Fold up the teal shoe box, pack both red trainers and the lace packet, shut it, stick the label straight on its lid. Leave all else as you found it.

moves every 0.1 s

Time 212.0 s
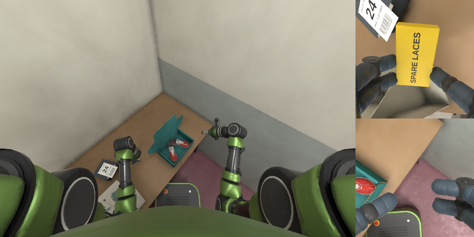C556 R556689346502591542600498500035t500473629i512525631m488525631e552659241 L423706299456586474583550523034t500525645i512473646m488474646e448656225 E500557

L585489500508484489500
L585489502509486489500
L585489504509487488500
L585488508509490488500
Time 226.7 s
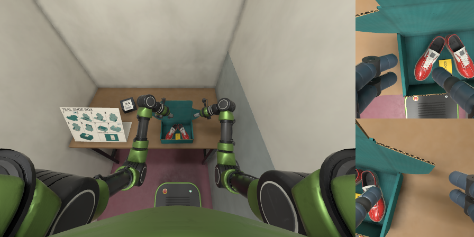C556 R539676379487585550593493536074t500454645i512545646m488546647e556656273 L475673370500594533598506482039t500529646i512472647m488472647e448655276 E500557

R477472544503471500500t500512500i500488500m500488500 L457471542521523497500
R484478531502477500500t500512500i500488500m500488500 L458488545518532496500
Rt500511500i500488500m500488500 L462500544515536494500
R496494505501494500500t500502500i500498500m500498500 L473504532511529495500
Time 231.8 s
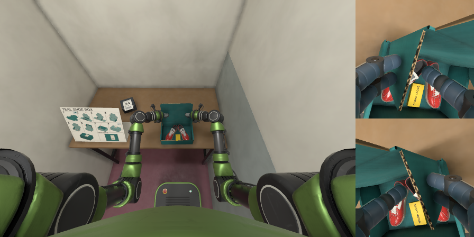C556 R522686374477587544593533484026t500483646i512522647m488528647e554658261 L473686373523587544593467517024t500516646i512476647m488472647e444658260 E500557

R502500498502494496500t500505500 L498500498502506504500t500494500
R502500498502495496500t500505500 L498501498502506504500t500494500
R502500498502495496500t500505500 L498501498503505504500t500494500
R502500498503495496500t500505500 L498501498503505504500t500497500
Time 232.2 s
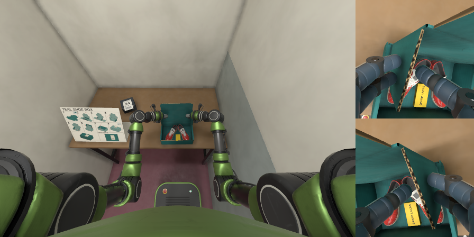C556 R523686373478587545595529490020t500489646i512523647m488528647e554658261 L472686373522587545595470510017t500509646i512477647m488472647e444658261 E500557

R503500498503495496500t500505500 L498500497503505504500t500497498i500504499m500504499
R502500498t500501499i500498499m500498499 Lt500494496i500507498m500507498
Rt500504498i500495499m500495499 Lt500490494i500510497m500511497
Rt500507496i500492498m500491498 Li500509497
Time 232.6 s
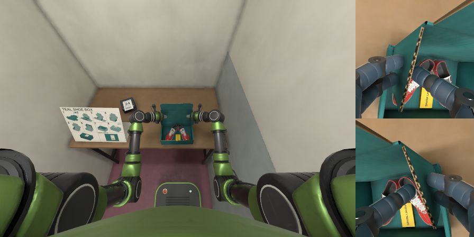C556 R524686373479586546596526495015t500493645i512521646m488528647e554658261 L472686372521586546596473506007t500502642i512480646m488476646e443658260 E500557

Rt500510494i500490497m500489497 L500499499t500494497i500508498m500508498
Rt500508496 Li500507498m500506499
Rt500506498i500492498m500492499 Lt500497499
Rm500494499 Lt500496499
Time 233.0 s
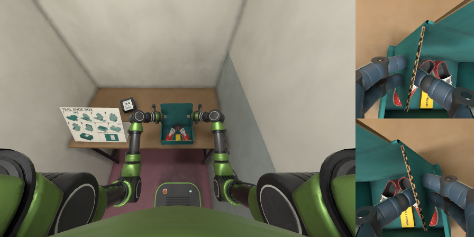C556 R524686373479586546596526495001t500501641i512516645m488521645e554658261 L471686372521586546596474505001t500500641i512483645m488480645e443658260 E500557

R499500497i500493498 L500500497
R498505490500500501500t500505498i500492498m500493498 L502505490499500499500i500507498
R497511481 L503511481500500499500t500495498m500506498
R497517474505500502500 L504517474505500499500i500508498
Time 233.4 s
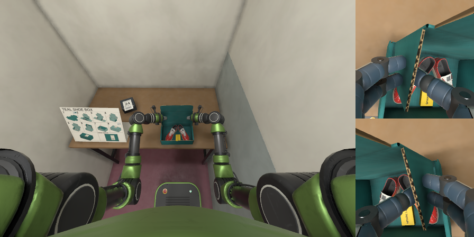C556 R523688370479586546596527495000t500501642i512516646m488520646e554658259 L472688369521586546596473506000t500499642i512483645m488480645e443658258 E500557

R497521471511500501500 L504521471511500499500
R498525472515500501500t500506497 L503525472515500499500m500506499
R499525474516499501500m500495499 L502525475517500499500m500505499
R500527477516500501500 L500527478516500499500t500494497
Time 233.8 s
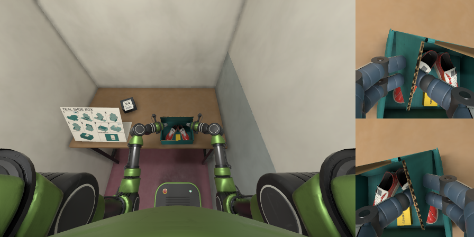C556 R523693364478579557596528498000t500501642i512516646m488519645e554659246 L472693363522579557596472502000t500499642i512483645m488482645e444659245 E500557

R500527481514500500500 L499527481515500500500m500504499
R501527484514500500500 L499527484514500500500
R501526487513500500500 L499526487513500500500
R501525488513500500500 L499525488513500500500
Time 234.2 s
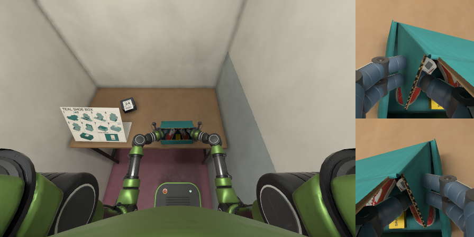C556 R523702358478568569596528503000t500500642i512516646m488519646e554658236 L472702358522568570596472497000t500499642i512483645m488481645e444658235 E500557

R501523490512500500500 L499523490512500500500
R501517492509500500500 L499517493509500500500
hold
hold
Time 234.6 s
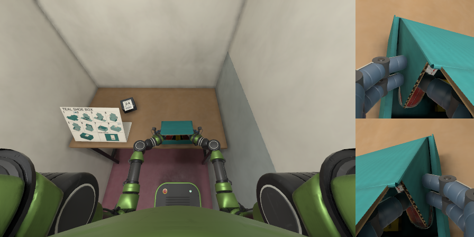C556 R524706356478562576596527506000t500500642i512516645m488519646e554658231 L472706356522561576596472495000t500499642i512484645m488481646e444657230 E500557

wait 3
Rt500504498i500496499m500497499 Lt500496498i500503499m500503499
Rt500501500i500499500m500499500 Lt500499500i500501500m500501500
Rt500498500i500502500m500502500 Lt500502500i500498500m500498500
Rt500497500i500503500m500503500 Lt500503500i500497500m500497500
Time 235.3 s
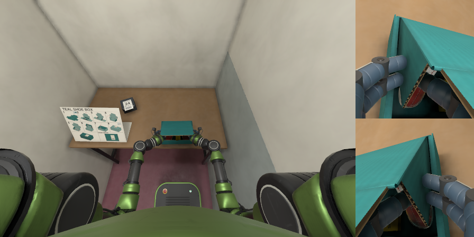C556 R524707356478561576596527506002t500499643i512517646m488520646e554657231 L472707355522561576596472495002t500500643i512483645m488480646e444657230 E500557

Rt500496500i500504500m500504500 Lt500504500i500496500m500496500
Rt500486501i500508500m500508500 Lt500514501i500491500m500492500
Rt500479502i500514500m500512500 Lt500522502i500487501m500487500
Rt500480502i500514500m500508500 Lt500520502i500487501m500492500
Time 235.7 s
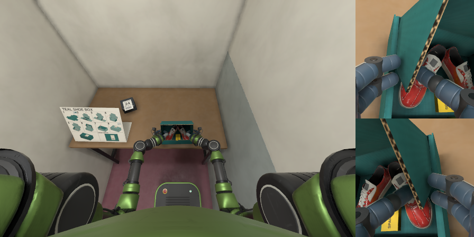C556 R524707356478562576596527506022t500487644i512525646m488528646e554657231 L472707355522561576596472495022t500513643i512474645m488472646e444657230 E500557

Rt500487502i500506501m500502501 Lt500513502i500494501m500498501
Ri500498500m500496500 Lt500506501i500501500m500504500
Ri500493500m500494500 Li500506501m500506501
Rt500498500i500494500m500495500 Li500507500m500505500
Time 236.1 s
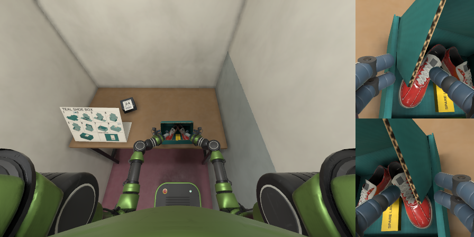C556 R524707356478562576596527506037t500475645i512529646m488529646e554657231 L472707355522561576596472495038t500526645i512470646m488471646e444657230 E500557

R501499498496499500500t500499500 L499499498496501500500t500501500
R502499496489498499500 L498498495489501501500
R504498494482498499500 L495497493481502501500i500501500
R505498493477498498500 L494498491476502502500
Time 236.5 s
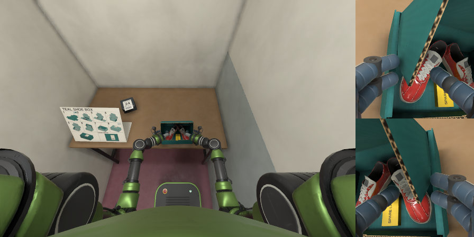C556 R524707355477568570596528505035t500474645i512526646m488526647e554658232 L472707355523568570596472496035t500526645i512475646m488474647e444658232 E500557

R506497492475498498500 L492498491474502502500
R507498492474497497500 L492498491473502502500
R507498492474497497500 L492498491473502502500
R507498492473497497500 L493498491473502502500
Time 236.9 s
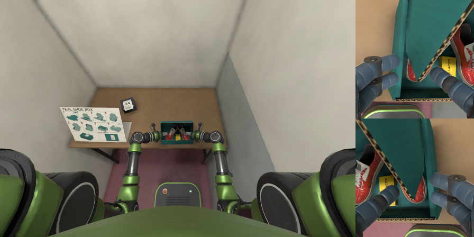C556 R526707352477584549597526501035t500474645i512526646m488526647e554659239 L469707351523585548596473501035t500526645i512475646m488474647e444659238 E500557

R507498492473498497500 L492498491473502503500
R508498491473498497500 L491497491473502503500
R514496491477498494500 L484496490477502506500
R525494491482497490500 L472493490483503511500
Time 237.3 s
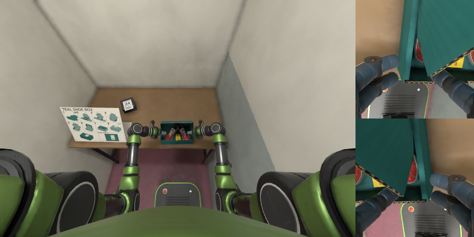C556 R528706349479595523597523496035t500474645i512526646m488526647e554659249 L466706348521595522597478506035t500526645i512475646m488474647e444659248 E500557

R537491491489496485500 L461489491491504517500
R546489490498495481500 L456484492499506521500
R540486482504496484500 L467471495505509524500
R521483469506499491500 L491452499509515526500
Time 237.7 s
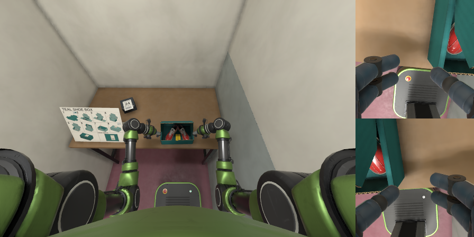C556 R541704346494599516600506499035t500474645i512526646m488526647e554659251 L454702345503599516600497501035t500526645i512475646m488474647e443659250 E500557

R508479478505498499500 L515440497512522529500
R507475508502495504500 L533439491514530532500
R512475544499490506500 L541451482516536532500
R514478569497488506500 L544466475518541531500
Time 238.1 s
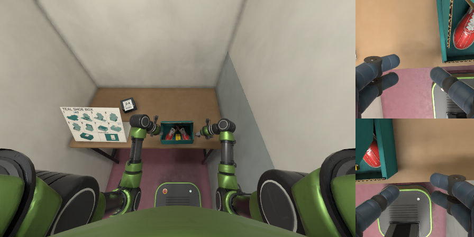C556 R544697346493598520600506504035t500474645i512526646m488526647e555659252 L460685345478592533592530476035t500526645i512475646m488474647e444659251 E500557

R510483581496488505500 L544478471519544529500
R503487584496488505500 L544485469520546526500
R493492583496490505500 L546484472520548524500
R482498580497491504500 L548480480520549521500
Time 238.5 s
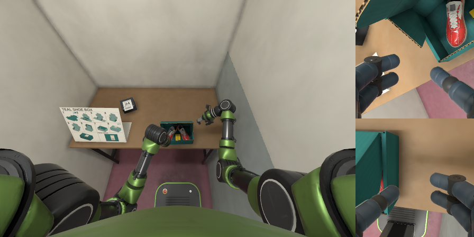C556 R545693370485598513598513516035t500474645i512526646m488526647e558653281 L473678336476574562560562449035t500526645i512475646m488474647e439659239 E500557

R470506575498493504500 L549471493519547519500
R458514568499496503500 L549461508517543517500
R448521557499498503500 L546453519515536515500
R441526543500501502500 L540450526512529512500
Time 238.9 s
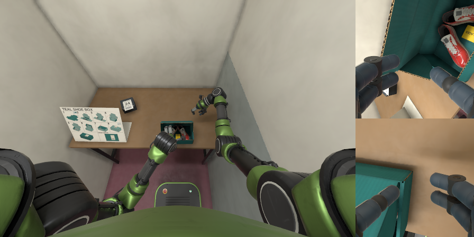C556 R535696393480598509596517522035t500474645i512526646m488526647e558639306 L489668337498558582519581444035t500526645i512475646m488474647e438659241 E500557

R439529529501503502500 L530458523509521509500
R440530516502504501500 L518472515
R444530505503505501500
R448529497503505500500 L503494501
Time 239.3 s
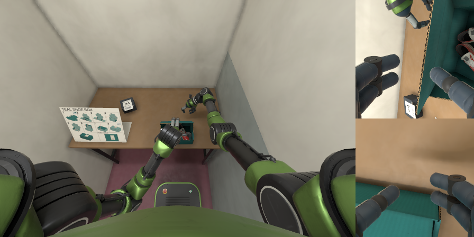C557 R517705401479597510596519519035t500474645i512526646m488526647e550630315 L497657343509552585503585448035t500526645i512475646m488474647e444659248 E500557

R457529488503505500500
R467527480502504500500
R480526473
R490524469
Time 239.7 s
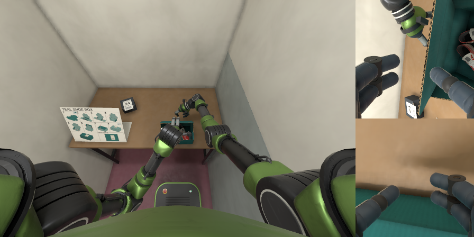C556 R506713398480597513597518515035t500474645i512526646m488526647e545633311 L498657343509551585502586448035t500526645i512475646m488474647e445659249 E500557

R496519473
R499512481
hold
hold
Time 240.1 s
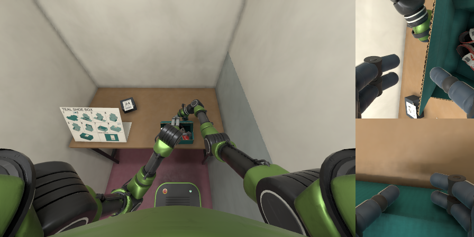C556 R504719391480597513597518515035t500474645i512526646m488526647e545639305 L497657343509551585502586448035t500526645i512475646m488474647e445659249 E500557

hold
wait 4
L500499498
hold
L500499498
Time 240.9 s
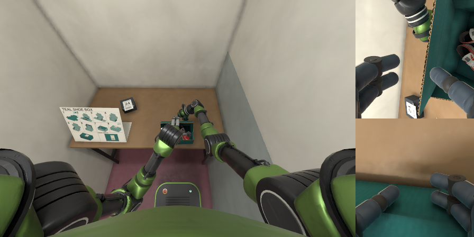C556 R504719390480597513597519515035t500474645i512526646m488526647e545639305 L497657343509551585502586448035t500526645i512475646m488474647e445659249 E500557

hold
hold
L500510506498500501500t500496500i500505500m500505500
L499520513497500502500
L498527518t500496500i500505500m500505500
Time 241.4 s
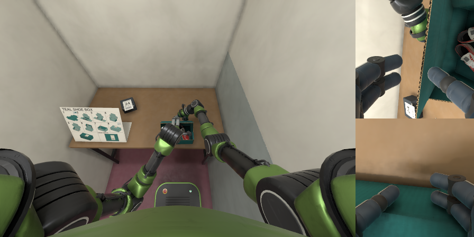C556 R504719390480597513597519515035t500474645i512526646m488526647e545639305 L497660346509553584501585447028t500523645i512478646m488478647e445659250 E500557

L498528519t500496500i500505500m500505500
L499526518499500501500t500496500i500505500m500505500
L499524516t500496500i500505500m500505500
L500517511t500496500i500505500m500505500
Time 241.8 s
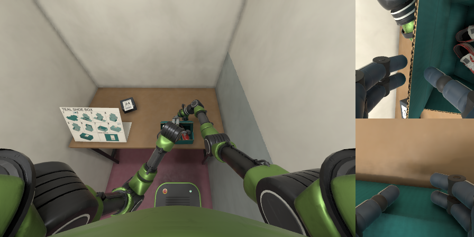C556 R504719390480597513597519515035t500474645i512526646m488526647e545639304 L497668351508554584500584446018t500519645i512484647m488483647e446659251 E500557

Lt500496500i500505500m500505500
Lt500496500i500505500m500505500
Lt500496500i500505500m500505500
Lt500496500i500505500m500505500
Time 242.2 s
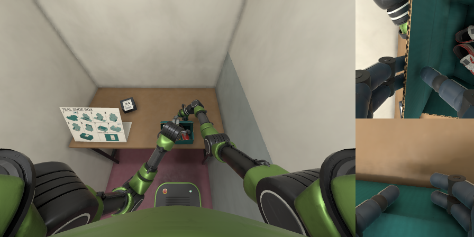C556 R504719390480597513597519515035t500474645i512526646m488526647e545639304 L497670352508554584500584446009t500515645i512489647m488488647e446659251 E500557

Lt500496500i500505500m500505500
Lt500496500i500505500m500505500
Lt500496500i500500499m500505500
Lt500498501
Lt500491496i500509496m500508496
